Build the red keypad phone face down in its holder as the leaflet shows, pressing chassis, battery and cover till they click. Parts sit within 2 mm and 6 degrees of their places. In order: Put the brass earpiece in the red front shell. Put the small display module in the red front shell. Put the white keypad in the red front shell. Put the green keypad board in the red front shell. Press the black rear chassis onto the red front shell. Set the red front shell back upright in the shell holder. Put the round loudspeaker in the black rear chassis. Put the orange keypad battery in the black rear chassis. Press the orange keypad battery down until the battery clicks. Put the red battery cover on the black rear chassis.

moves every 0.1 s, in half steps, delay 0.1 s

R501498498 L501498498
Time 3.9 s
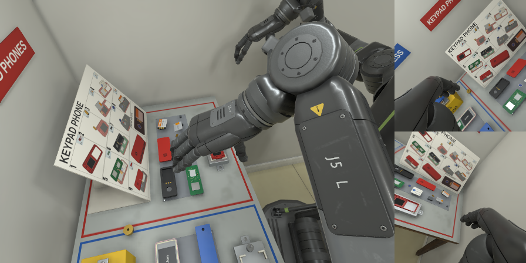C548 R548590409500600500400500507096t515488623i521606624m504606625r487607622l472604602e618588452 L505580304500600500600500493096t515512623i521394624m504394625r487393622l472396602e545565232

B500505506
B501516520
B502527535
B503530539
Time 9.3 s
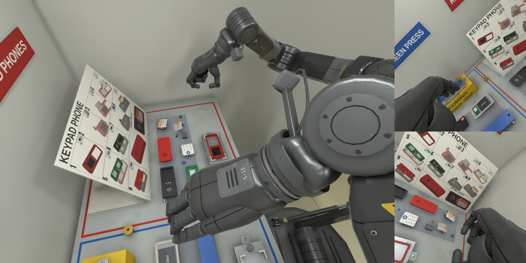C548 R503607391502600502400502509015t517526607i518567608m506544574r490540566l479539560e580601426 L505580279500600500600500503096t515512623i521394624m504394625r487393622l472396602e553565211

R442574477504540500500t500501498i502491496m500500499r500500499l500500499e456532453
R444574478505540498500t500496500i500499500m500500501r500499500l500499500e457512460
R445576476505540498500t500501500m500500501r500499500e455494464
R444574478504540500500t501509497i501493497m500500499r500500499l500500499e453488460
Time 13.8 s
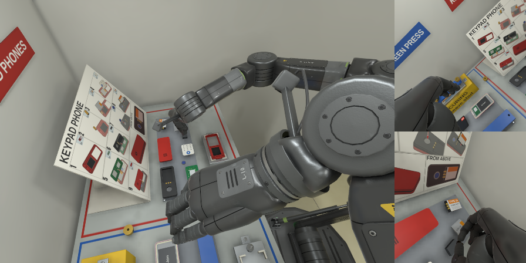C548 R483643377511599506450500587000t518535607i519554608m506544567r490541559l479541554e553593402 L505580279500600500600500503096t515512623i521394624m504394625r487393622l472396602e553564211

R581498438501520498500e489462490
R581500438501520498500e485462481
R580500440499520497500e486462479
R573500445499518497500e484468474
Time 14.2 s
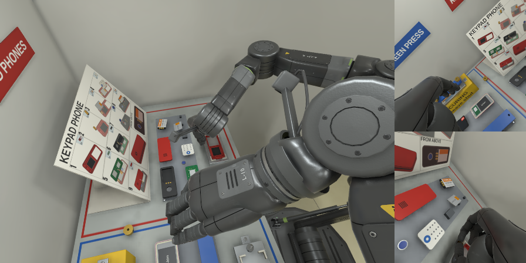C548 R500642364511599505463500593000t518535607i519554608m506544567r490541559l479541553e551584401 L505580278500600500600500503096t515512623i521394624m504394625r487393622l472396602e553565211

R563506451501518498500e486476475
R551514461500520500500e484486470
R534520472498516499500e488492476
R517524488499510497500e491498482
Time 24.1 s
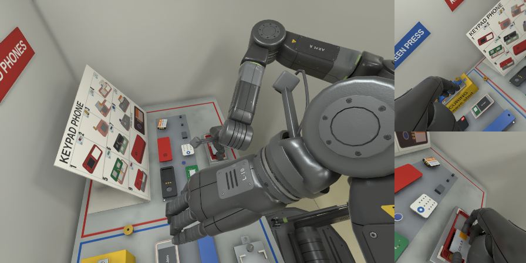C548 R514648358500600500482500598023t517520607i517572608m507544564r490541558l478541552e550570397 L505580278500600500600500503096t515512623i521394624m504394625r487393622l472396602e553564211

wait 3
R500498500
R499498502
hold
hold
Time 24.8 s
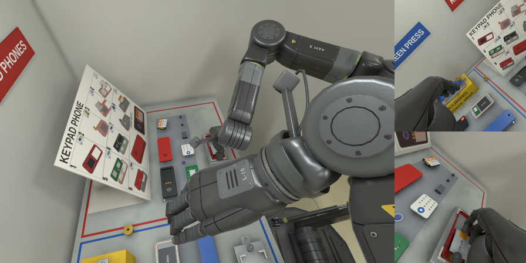C548 R513648358500600500482500598023t517520607i517572608m507544564r490541558l478541552e550570397 L505580278500600500600500503096t515512623i521394624m504394625r487393622l472396602e553564211

hold
R503502499501500507500
R504506500499500511500
R504508500498500508500
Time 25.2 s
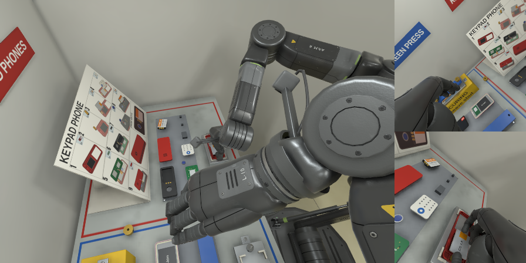C548 R513648358497600500482500598023t517520607i517572608m507544564r490541558l478541552e550570397 L505580278500600500600500503096t515512623i521394624m504394625r487393622l472396602e553564211

R502506501
hold
hold
hold
Rt500502499i500498499
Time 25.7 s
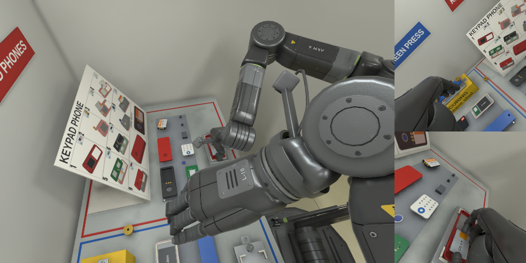C548 R513650358495600499482500598023t517520607i517572608m507544564r490541558l478541552e550571398 L505580278500600500600500503096t515512623i521394624m504394625r487393622l472396602e553564211

Rt499500500i500499500
Rt500499500i500501500
Rt500498500i500502500
Rt500497500i500503500
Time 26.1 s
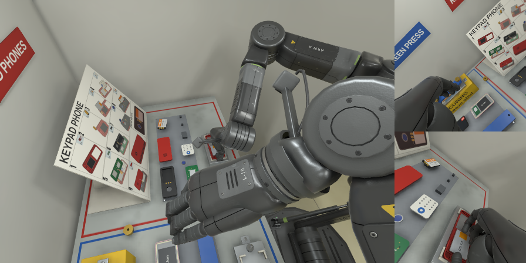C548 R513650358495600499482500598023t516520607i517573608m507544564r490541558l478541552e550571398 L505580278500600500600500503096t515512623i521394624m504394625r487393622l472396602e553564211

Rm500499504r500499502l500499502
Rm500500506r500498503l501497503
Rm500499507r500499506l501498505
Rm500500506
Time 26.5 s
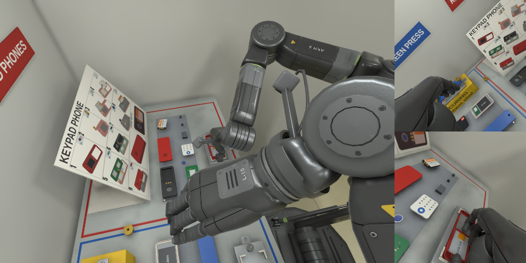C548 R513650358495600499482500598027t516517607i517575608m507544569r490540560l479539554e550571398 L505580278500600500600500503096t515512623i521394624m504394625r487393622l472396602e553564211

Rl500500503
Rr500500502l500500503
Rt500501500r500500502l500500502
Rm500500501r500500502
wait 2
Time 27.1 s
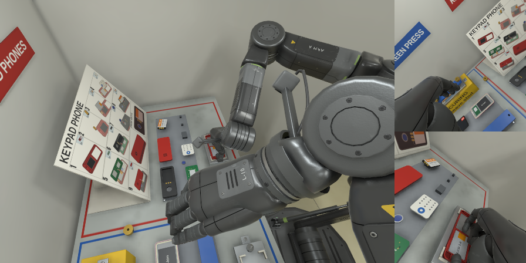C548 R513650358495600499482500598026t516518607i517575608m507544574r490540566l478539559e550571398 L505580278500600500600500503096t515512623i521394624m504394625r487393622l472396602e553564211

R503484499502496501500t499498500i499502500
R500470500502490501500
R488468501500474500500t500498500
R479474503501458498500
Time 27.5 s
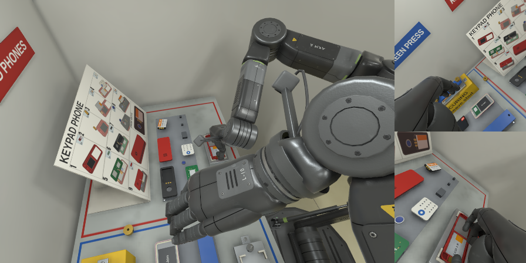C548 R513647358495600500478499598028t516517607i516577608m507544574r490540566l478539559e551569399 L505580278500600500600500503096t515512623i521394624m504394625r487393622l472396602e553564211

R466482505503452499500
R456488507503450499500
R449492508500448500500
R449496508500450500500
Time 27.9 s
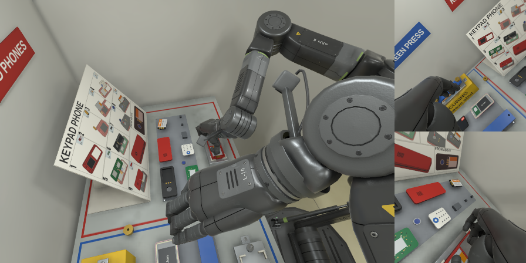C548 R504643359497600499442499582029t516516607i516577608m507544574r490540566l478539559e554566403 L505580278500600500600500503096t515512623i521394624m504394625r487393622l472396602e553564211

R453500508502450501500
R457502505502450501500
R462506505503450499500
R466510505501448498500
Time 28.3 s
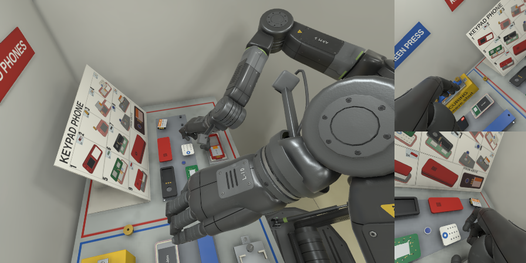C548 R493643361498600499416499554029t516516607i516577608m507544574r490540566l478539559e558566408 L505580278500600500600500503096t515512623i521394624m504394625r487393622l472396602e553564211

R474514503500448500500
R483516503500450500500
R490516502502450501500e512506515
R494514499502450501500e512500513
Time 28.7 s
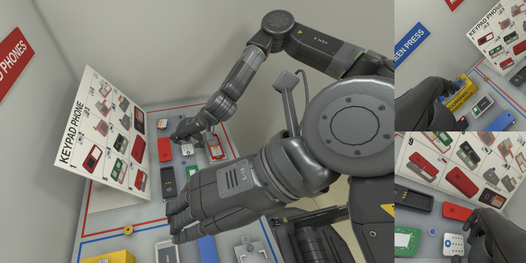C548 R488647362499600499402499518029t516516607i516577608m507544574r490540566l478539559e561569413 L505580279500600500600500503096t515512623i521394624m504394625r487393622l472396602e553564211

R498510499500450500500e514506516
R500508500501454498500e515520519
R503504499501472498500
R503500499500490500500
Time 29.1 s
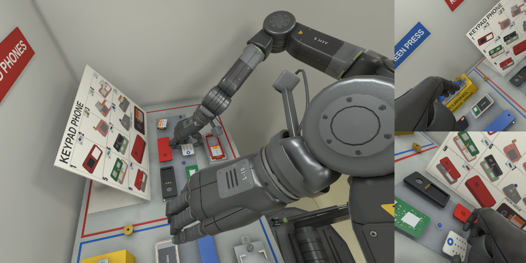C548 R487650362500600500401500483029t516516607i516577608m507544574r490540566l478539559e564570416 L505579279500600500600500503096t515512623i521394624m504394625r487393622l472396602e553564211

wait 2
R501496498
hold
R503500499
R504508497
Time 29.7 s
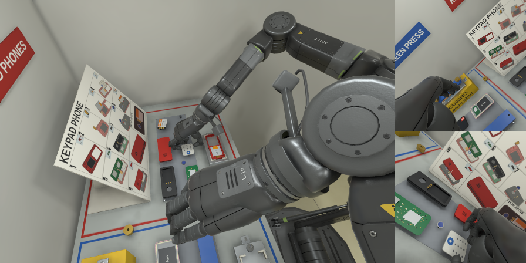C548 R487650362500600500402500481029t516516607i516577608m507544574r490540566l478539559e565571417 L505580279500600500600500503096t515512623i521394624m504394625r487393622l472396602e553564211

R504514497
R503514499
R503510499
hold
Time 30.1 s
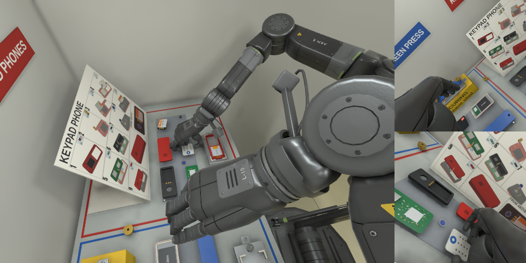C548 R487653362500600500402500481029t516516607i516577608m507544574r490540566l478539559e564573417 L505580279500600500600500503096t515512623i521394624m504394625r487393622l472396602e553564211

hold
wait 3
R502498496
hold
hold
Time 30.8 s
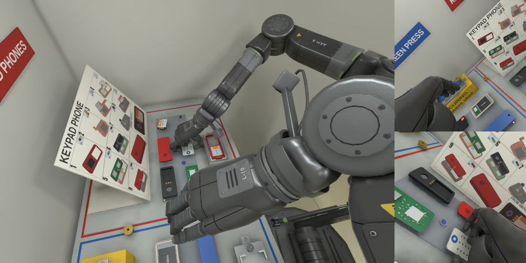C548 R487654362500600500402500481029t516516607i516577608m507544574r490540566l478539559e564573417 L505580279500600500600500503096t515512623i521394624m504394625r487393622l472396602e553564211

hold
hold
R502498501
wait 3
Rt501505500i501495500
hold
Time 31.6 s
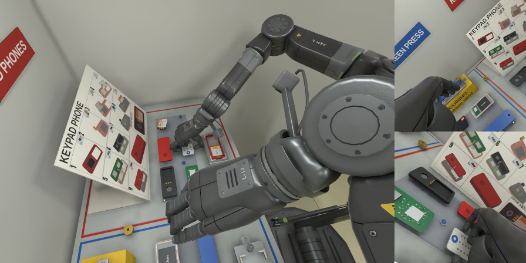C548 R487654362500600500402500481029t516516607i516577608m507544574r490540566l478539559e564573417 L505580279500600500600500503096t515512623i521394624m504394625r487393622l472396602e553564211

Ri500495500
Rt500503500i500495500
Ri500498500
Rt499500499i500498499m500500499
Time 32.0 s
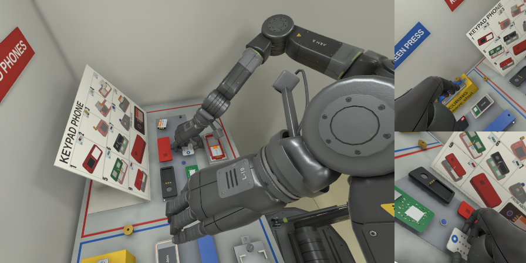C548 R487654362500600500402500481022t517520607i517572608m507544574r490540566l478539559e564573417 L505580279500600500600500503096t515512623i521394624m504394625r487393622l472396602e553564211

Rt500502498i501496498m500500497r500500497l501501498
hold
Rt501505499i501495499m500500497r500500497l501500497
Rt500504499m500500497r500500497l500500498
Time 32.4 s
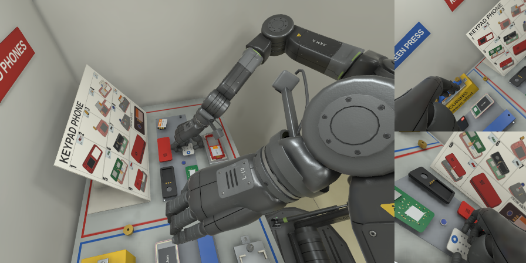C548 R487654362500600500402500481023t517520607i517572608m507544572r490540564l479540558e564573417 L505580279500600500600500503096t515512623i521394624m504394625r487393622l472396602e553564211

Rm500500497l500500498
Rm500500497r500500497l500500498
Rm500500497r500500497l501501498
R503488499
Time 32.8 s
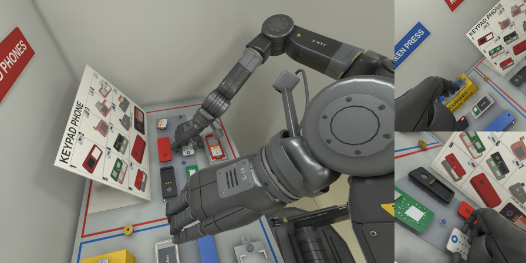C548 R487654362500600500402500481023t517520607i517572608m507544569r490540561l479540555e564573417 L505580279500600500600500503096t515512623i521394624m504394625r487393622l472396602e553564211

R503472499m500500497r500501498l500501498
R517456502
R542446510
R567454518
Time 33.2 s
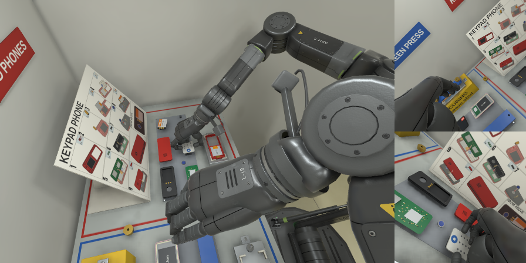C548 R489649362500600500402500481023t517520607i517572608m507544565r490541558l478541553e566571418 L505580279500600500600500503096t515512623i521394624m504394625r487393622l472396602e553564211

R584476525m500501500r500501499l500501499
R584496525
R572510521
R549518514
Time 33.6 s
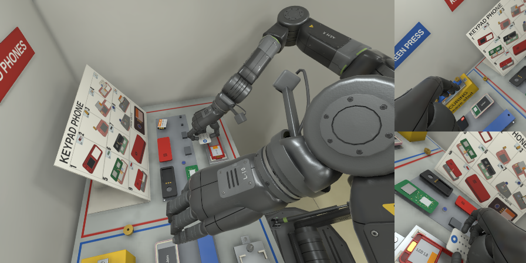C548 R503643367499600500402500481023t517520607i517572608m507544565r490541558l478541552e580571428 L505580279500600500600500503096t515512623i521394624m504394625r487393622l472396602e553564211

R527524505
R510518498e506516505
R504508497
hold
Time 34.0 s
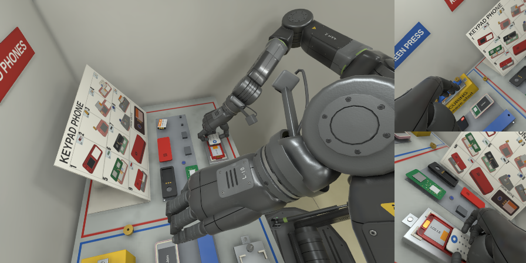C548 R512648369500600500402500481023t517520607i517572608m507545565r490542557l478542552e585575431 L505580279500600500600500503096t515512623i521394624m504394625r487393622l472396602e553565211

hold
hold
R501500503496500500500
R498504504492502498500
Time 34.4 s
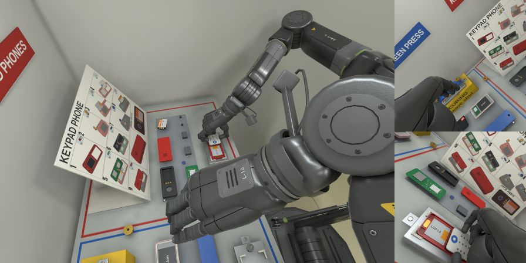C548 R512648369500600500402500481023t517520607i517572608m507545565r490542557l478542552e585575431 L505580279500600500600500503096t515512623i521394624m504394625r487393622l472396602e553565211

R499506502494502499500
R502506501
hold
hold
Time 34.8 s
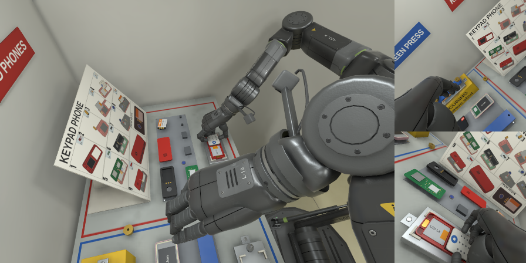C548 R511649370501600496402500482023t517520607i517572608m507545565r490542557l478542552e586576432 L505580279500600500600500503096t515512623i521394624m504394625r487393622l472396602e553565211

R502498496
hold
hold
R501496498
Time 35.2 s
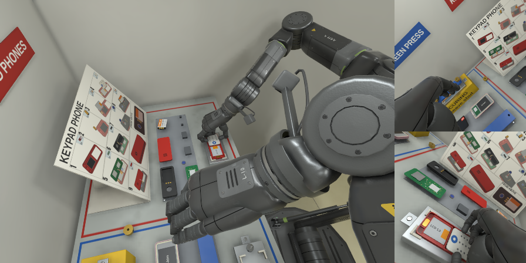C548 R512650370501600496402500482023t517520607i517572608m507545565r490542557l478542552e586576432 L505580279500600500600500503096t515512623i521394624m504394625r487393622l472396602e553565211

R501494498
R501496498
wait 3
Rt500502500i500497499
Rt501500500i500499500
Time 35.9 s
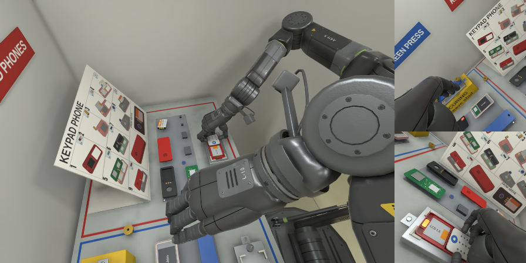C548 R511650370501600496402500482023t517520607i517572608m507545565r490542557l478542552e586576432 L505580279500600500600500503096t515512623i521394624m504394625r487393622l472396602e553565211

Rt500499500i500501500
Rt500498500i500502500
Rt499497500i500503500
Rt499498500i499503500m500499504r500499503l501498502
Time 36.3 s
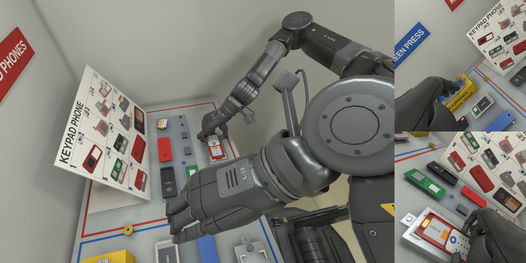C548 R511650370501600496402500482024t517519607i517573608m507545565r490542557l478542552e586576432 L505580279500600500600500503096t515512623i521394624m504394625r487393622l472396602e553565211

Rm500500506r500497503l500499503
Rm500499507r500499506l501497504
Rt500501499i500500499m500500505l500499505
Rm500500504r500500503
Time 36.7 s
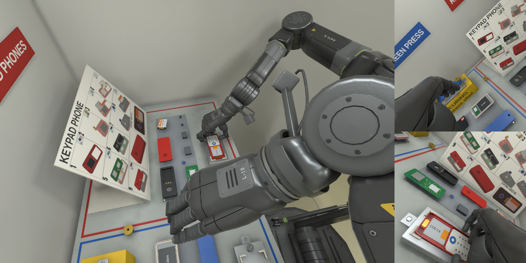C548 R511650370501600496402500482027t516517607i516576608m507544570r490539561l478540555e586576432 L505580279500600500600500503096t515512623i521394624m504394625r487393622l472396602e553565211

Rr500500502
Rr500500502l501500502
hold
hold
R501482498t500504500i500495500r500500501
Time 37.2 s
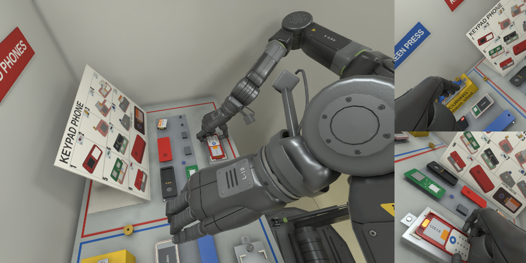C548 R511650370501600496402500482026t517518606i516575607m507544574r490540565l479539559e586576432 L505580279500600500600500503096t515512623i521394624m504394625r487393622l472396602e553565211

R500468491
R490466466502500501500
R478470437t500502500i500498500
R468482417503500499500
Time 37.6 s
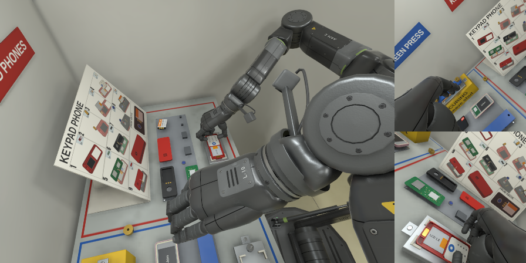C548 R510644365500600496402499482020t516522606i517571607m507544574r490540566l479539560e584574431 L505580279500600500600500503096t515512623i521394624m504394625r487393622l472396602e553565211

R465492406t500501500e412480435
R465496401502500501500i500498500
R466496404t501505499i501493498m500500498r500501498l500500498
R469502410502498501500t500501500i500498500m500499500r499500500l500500499
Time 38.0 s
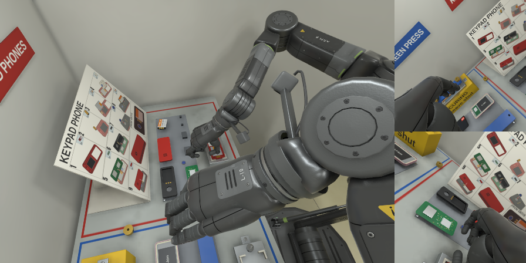C548 R501643345501600498402500482018t516523606i517569607m507544574r490540566l479539560e566571418 L505580278500600500600500503096t515512623i521394624m504394625r487393622l472396602e553565211

R471508420502498501500i500502501l500500501
R477516435t500498501m500500501r500500501l500500501
R484524452501500503500
R491526473
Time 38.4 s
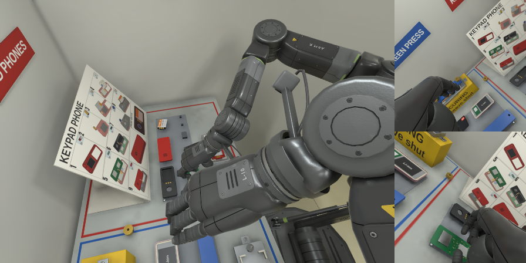C548 R496645330501600499402500481016t517524606i517569608m507543574r490540566l479539560e553572404 L505580278500600500600500503096t515512623i521394624m504394625r487393622l472396602e553565211

R498522490502498501500
R501512498
hold
hold
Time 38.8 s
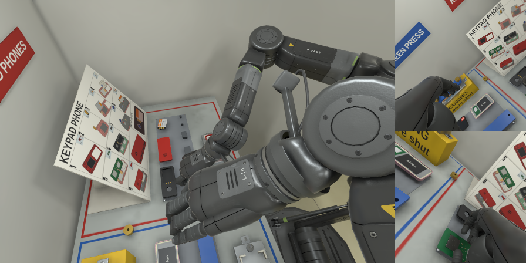C548 R494650327500600500402500480018t517524607i517570608m507544574r490540566l479539560e550574399 L505580278500600500600500503096t515512623i521394624m504394625r487393622l472396602e553565211

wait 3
R502498501
hold
R502498501
hold
hold
R504506502
R504512500502502501500
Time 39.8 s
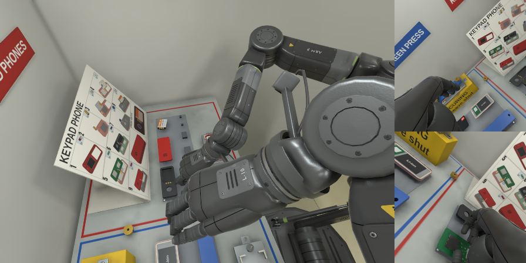C548 R494650327500600500402500480018t517524607i517570608m507544574r490540566l479539560e551575400 L505580278500600500600500503096t515512623i521394624m504394625r487393622l472396602e553565211

R504516500
R503514499
hold
hold
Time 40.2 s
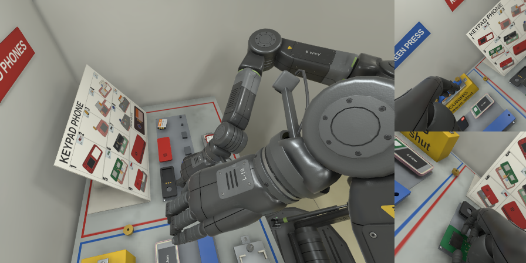C548 R494654327500600501402500481018t517524607i517570608m507544574r490540566l479539560e550577399 L505580278500600500600500503096t515512623i521394624m504394625r487393622l472396602e553565211

hold
Rt500505500i500495500
hold
R502498501t501505500i501495500
Ri501495500
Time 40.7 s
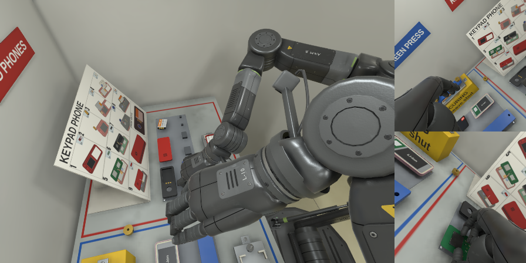C548 R494654327500600501402500481012t517528607i517566608m507544574r490540566l479539560e550577399 L505580278500600500600500503096t515512623i521394624m504394625r487393622l472396602e553565211

Rt500498500i500499500
Rt499500498i500497498m500500499r500500499l500500499
Rt500503497i501496497m500500497r500500497l500500497
Rt500507498i501493497l501500497
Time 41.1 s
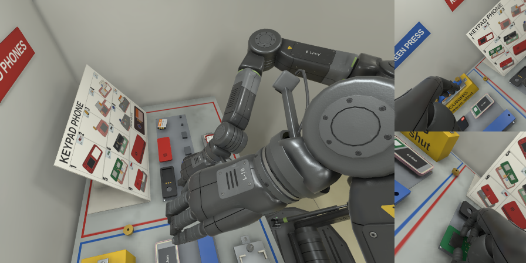C548 R494654327500600501402500481012t517527606i518564608m507544574r490540565l479539559e550577399 L505580278500600500600500503096t515512623i521394624m504394625r487393622l472396602e553565211

Rt501506498m500500497r500500497
Ri501492497m500500497r500500497l501501497
Rm500500497
Rm500500497r500500497
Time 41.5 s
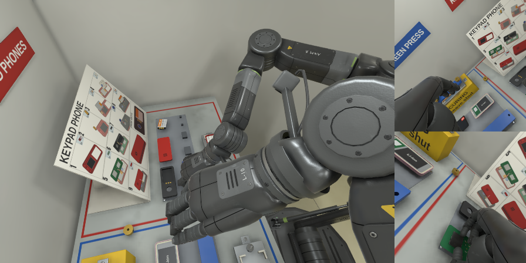C548 R494654327500600501402500481011t518528607i518564608m507544570r490540562l479540555e550577399 L505580278500600500600500503096t515512623i521394624m504394625r487393622l472396602e553565211

Rm500500497r500500497l500500498
R503488499e498488495
R503472499m500500497r500501497l500500498
R510458512
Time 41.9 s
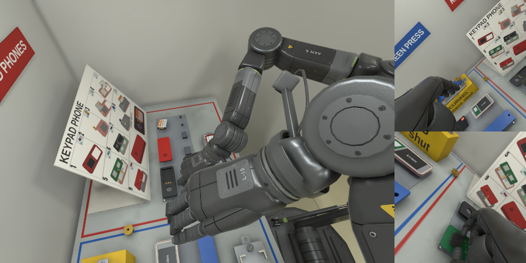C548 R494652327500600501402500481011t518528607i518564608m507544566r491540559l479540553e550576399 L505580278500600500600500503096t515512623i521394624m504394625r487393622l472396602e553565211

R524450537
R539456560t499506497m500501498r499501499l500501499
R549472581
R554490588
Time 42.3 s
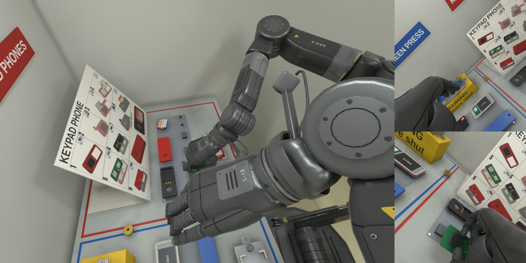C548 R500643337499600500402499481011t518528607i518564608m507544564r490541557l479540552e556570407 L505580278500600500600500503096t515512623i521394624m504394625r487393622l472396602e553565211

R553498585r500502499l500501499
R546506573
R537512559
R527516540
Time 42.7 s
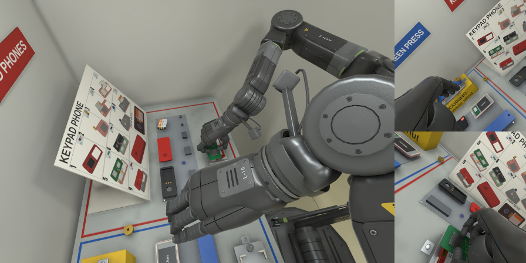C548 R510643353499600500402499481012t517528607i518564608m507545563r490543556l478542551e572572424 L505580279500600500600500503096t515512623i521394624m504394625r487393622l472396602e553565211

R515520523e521508515
R507518508e506504505
hold
R504500497
